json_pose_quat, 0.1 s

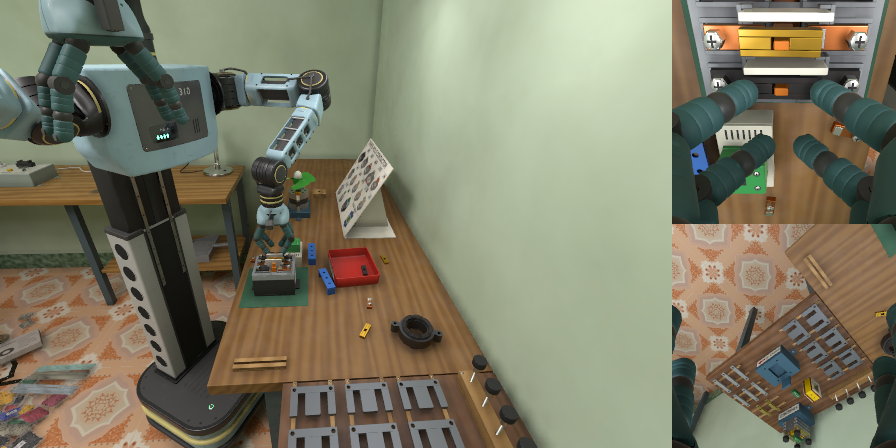R 400 -299 507, 0 0 -100, 18 98 0, 112, tips 19 -66 131, 19 66 131, -19 66 132, -19 -66 131. L 351 52 105, 0 0 -100, -87 -49 0, 28, tips 19 22 131, 19 -22 130, -19 -13 129, -19 14 129. Base. Camera 806 -546 582, -36 80 -48, 90 43 3
{"right": {"position": [0.400, -0.299, 0.507], "rotation": [0.000, 0.091, 0.996, 0.000], "gripper": 0.112, "thumb": [0.019, -0.066, 0.131], "index": [0.019, 0.066, 0.131], "middle": [-0.019, 0.066, 0.132], "ring": [-0.019, -0.066, 0.131]}, "left": {"position": [0.351, 0.052, 0.105], "rotation": [0.000, -0.863, 0.506, -0.001], "gripper": 0.028, "thumb": [0.019, 0.022, 0.131], "index": [0.019, -0.022, 0.130], "middle": [-0.019, -0.013, 0.129], "ring": [-0.019, 0.014, 0.129]}, "base": [0.000, 0.000, 0.000]}

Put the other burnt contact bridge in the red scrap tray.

{"right": {"thumb": [0.019, -0.066, 0.132], "ring": [-0.019, -0.065, 0.131]}, "left": {"position": [0.350, 0.052, 0.106], "rotation": [0.001, -0.863, 0.506, 0.000], "gripper": 0.009, "thumb": [0.019, 0.016, 0.129], "index": [0.019, -0.014, 0.128], "middle": [-0.019, -0.011, 0.129], "ring": [-0.019, 0.012, 0.129]}}
